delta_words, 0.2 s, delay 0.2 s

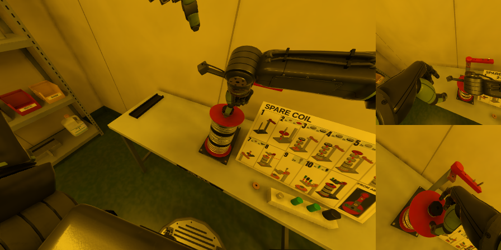R 158 302 379, 0 100 0, 49 0 87, 43, tips 15 7 118, 15 87 119, 6 44 74, -10 40 66, -21 39 59. L 4 19 272, 36 93 12, 13 8 -99, 29, tips 15 -16 125, 15 -77 125, 6 -43 74, -10 -41 66, -21 -39 60. Base. Head 17 45. Camera 569, 0 71 70, 100 0 0

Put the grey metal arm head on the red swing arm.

R down 9 tipaway 0 close 10t500507490i501492490m500500499r500500500l500500500 L right 0 open 1t500500500i500500500m500500500r500500500l500500499 B500500500
